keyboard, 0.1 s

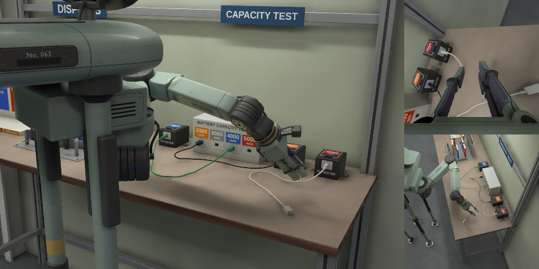R 273 438 1183, 64 70 32, -10 49 -87, 30. Base. Camera 1375, 1 28 96, 100 -2 0

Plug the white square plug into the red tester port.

> a3 s4 i1 e3 j3
